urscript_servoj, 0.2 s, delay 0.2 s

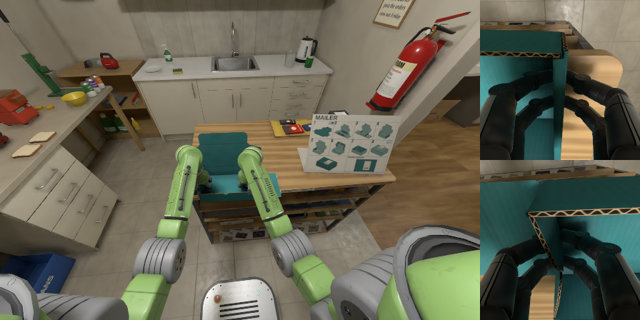R joints -16 -9 60 61 39 -124 -29, 538 -89 881, 22 -2 -98, 6 100 -1, 0, tips 19 -7 145, 18 6 145, -18 7 145, -18 -8 147. L joints -9 -12 75 44 43 -124 -41, 537 131 888, 13 0 -99, 4 100 0, 6, tips 18 9 144, 18 -13 143, -18 -11 144, -18 9 144. Torso joints 705. Base. Head -6 48. Camera 103 -8 1550, 67 -7 -74, -10 -99 0
servoj([-0.2711, -0.1621, 1.0385, 1.0722, 0.6790, -2.1666, -0.5069]) # right
rq_move(255) # right
set_thumb([0.019, -0.007, 0.145]) # right
set_index([0.018, 0.006, 0.145]) # right
set_middle([-0.018, 0.007, 0.145]) # right
set_ring([-0.018, -0.008, 0.147]) # right
servoj([-0.1502, -0.2092, 1.3099, 0.7638, 0.7424, -2.1667, -0.7123]) # left
rq_move(243) # left
set_thumb([0.018, 0.009, 0.144]) # left
set_index([0.018, -0.013, 0.143]) # left
set_middle([-0.018, -0.011, 0.144]) # left
set_ring([-0.018, 0.009, 0.144]) # left
set_torso([0.705])
set_base([0.000, 0.000, 0.0000])
set_head([-0.1002, 0.8406])

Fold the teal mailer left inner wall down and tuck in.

servoj([-0.2726, -0.1694, 0.9952, 1.0847, 0.6468, -2.1041, -0.5367]) # right
set_thumb([0.018, 0.002, 0.143]) # right
set_index([0.018, -0.006, 0.141]) # right
set_middle([-0.018, -0.004, 0.141]) # right
set_ring([-0.018, 0.005, 0.141]) # right
servoj([-0.1499, -0.1930, 1.2823, 0.7505, 0.7323, -2.1480, -0.7204]) # left
rq_move(255) # left
set_thumb([0.018, 0.006, 0.143]) # left
set_index([0.018, -0.011, 0.143]) # left
set_middle([-0.018, -0.002, 0.141]) # left
set_ring([-0.018, 0.002, 0.142]) # left
set_torso([0.703])
set_base([0.000, 0.000, -0.0002])
set_head([-0.1021, 0.8405])
